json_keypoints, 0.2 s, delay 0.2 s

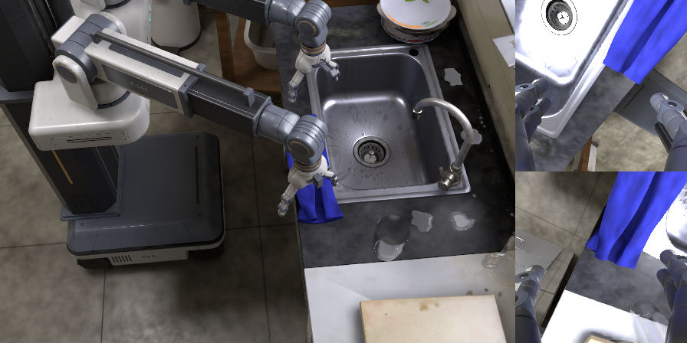R 523 -484 914, 4 2 -100, 86 50 4, 126, tips 0 -73 146, 12 72 147, -12 72 147. L 575 -169 921, 4 1 -100, -87 -50 -4, 112, tips 0 65 146, 12 -64 147, -12 -64 147. Camera 390 -1178 2164, 1 52 -85, 100 -8 -3
{"right": {"points": [518.4, -486.4, 1034.2, 460.3, -521.0, 911.1, 586.6, -447.9, 917.6], "thumb": [0.0, -73.4, 145.6], "index": [11.5, 71.6, 146.7], "middle": [-11.5, 71.6, 146.7]}, "left": {"points": [569.7, -170.8, 1041.2, 517.5, -201.7, 918.5, 631.6, -136.3, 924.2], "thumb": [0.0, 64.6, 145.6], "index": [11.5, -64.0, 146.7], "middle": [-11.5, -64.0, 146.7]}}

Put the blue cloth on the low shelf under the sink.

{"right": {"points": [549.2, -472.5, 1018.0, 485.2, -487.3, 893.9, 627.3, -454.6, 902.6], "thumb": [0.0, -72.8, 145.5], "index": [11.5, 72.1, 147.1], "middle": [-11.5, 72.1, 147.1]}, "left": {"points": [557.0, -207.7, 1021.3, 499.4, -221.2, 897.9, 627.6, -192.4, 905.0], "thumb": [0.0, 64.9, 145.8], "index": [11.5, -64.3, 147.0], "middle": [-11.5, -64.3, 147.0]}}
